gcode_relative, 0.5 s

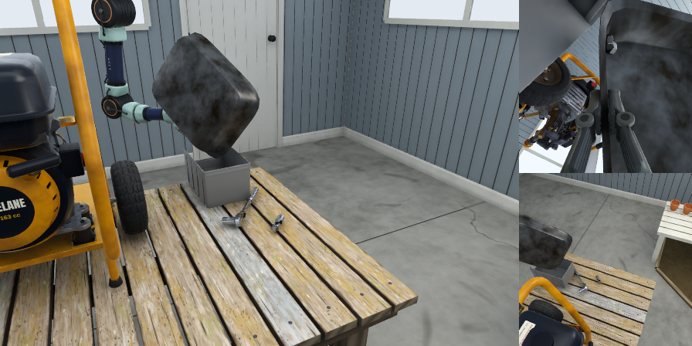R 410 125 193, 98 -20 1, 14 73 67, 6. Base. Camera 1551 -154 563, -83 39 -41, 43 90 -1

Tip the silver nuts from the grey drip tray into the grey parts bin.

G91 G1 X-5.1 Y7.7 Z-0.5 A-6.2 B-4.0 C0.2 S0.0
